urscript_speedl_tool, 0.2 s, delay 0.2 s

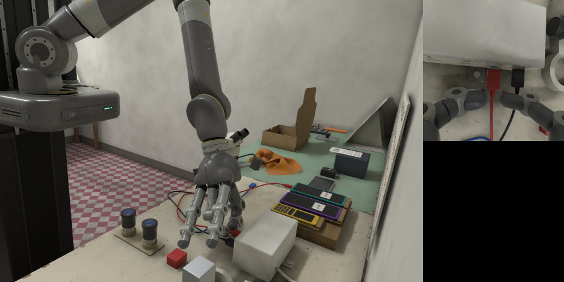R 63 358 529, 22 88 -42, -52 -26 -82, 15, tips 0 -20 158, 30 124 158, 0 18 160, -30 125 156. Camera 1146, 2 28 96, 100 -7 0

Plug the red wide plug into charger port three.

speedl(in_tool([-0.001, -0.002, 0.002, 0.01, 0.00, -0.05]), a=5)
rq_move(238)
set_thumb([0.000, 0.019, 0.000])
set_index([0.000, -0.007, 0.004])
set_middle([0.000, -0.020, 0.001])
set_ring([0.000, 0.000, 0.000])
